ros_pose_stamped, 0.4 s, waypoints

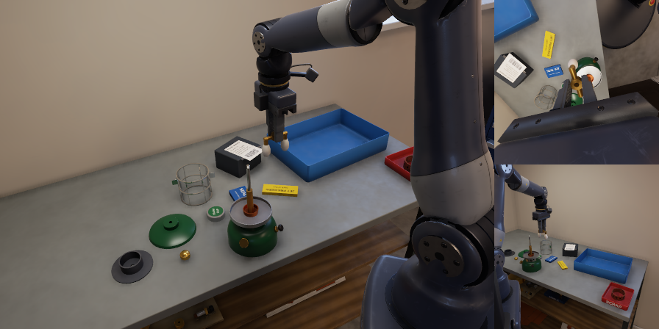R 415 -262 287, -1 0 -100, -69 72 0, 21. Base. Camera 232 449 710, 28 -77 -57, -95 -31 -6
pose: {position: {x: 0.4154, y: -0.2620, z: 0.2874}, orientation: {x: 0.372, y: -0.928, z: 0.001, w: 0.003}}
gripper: {position: 0.0213}
base: {forward: 0.0000, left: 0.0000, turn_left: 0.000}

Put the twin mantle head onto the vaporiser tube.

pose: {position: {x: 0.4515, y: -0.1974, z: 0.3247}, orientation: {x: 0.372, y: -0.928, z: 0.000, w: 0.003}}
gripper: {position: 0.0160}
base: {forward: 0.0001, left: 0.0002, turn_left: 0.000}
